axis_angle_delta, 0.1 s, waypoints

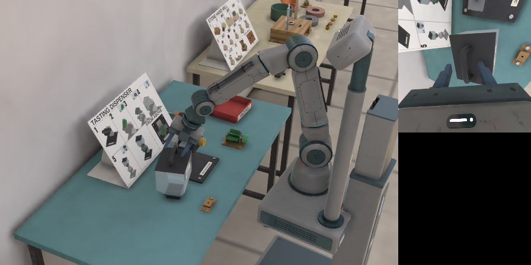R 480 276 970, 40 18 -90, -84 -31 -44, 55. Base. Camera -384 1509 2092, 43 -70 -57, -85 -53 0

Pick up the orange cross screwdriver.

position: -1.3 -0.9 3.2; rotation: -0.82 0.50 0.28 0.1; gripper: 4.9
base: 0.0 0.0 0.0
